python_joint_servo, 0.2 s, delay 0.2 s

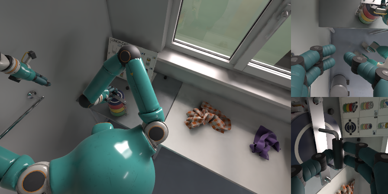R joints 135 33 -111 123 95 -93 160, 380 -140 235, 43 -61 -66, 38 -54 75, 12, tips 0 -16 145, 12 12 146, -12 12 146. L joints 118 69 -55 101 119 -102 108, 385 138 474, 22 -23 -95, -78 -62 -3, 12, tips 0 15 145, 12 -14 147, -12 -14 147. Torso joints 483. Base. Camera -151 -88 997, 47 -24 -85, -41 -91 4
right.servo_j([2.362, 0.574, -1.937, 2.148, 1.665, -1.618, 2.795])
right.gripper.move(0.012)
right.move_thumb(0.000, -0.016, 0.145)
right.move_index(0.012, 0.012, 0.146)
right.move_middle(-0.012, 0.012, 0.146)
left.servo_j([2.055, 1.204, -0.959, 1.770, 2.072, -1.774, 1.885])
left.gripper.move(0.012)
left.move_thumb(0.000, 0.015, 0.145)
left.move_index(0.012, -0.014, 0.147)
left.move_middle(-0.012, -0.014, 0.147)
torso.move(0.483)
base.move(0.000, 0.000, 0.000)

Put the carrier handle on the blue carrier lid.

right.servo_j([2.363, 0.574, -1.934, 2.144, 1.667, -1.619, 2.792])
right.gripper.move(0.016)
right.move_thumb(0.000, -0.020, 0.145)
right.move_index(0.012, 0.016, 0.146)
right.move_middle(-0.012, 0.015, 0.146)
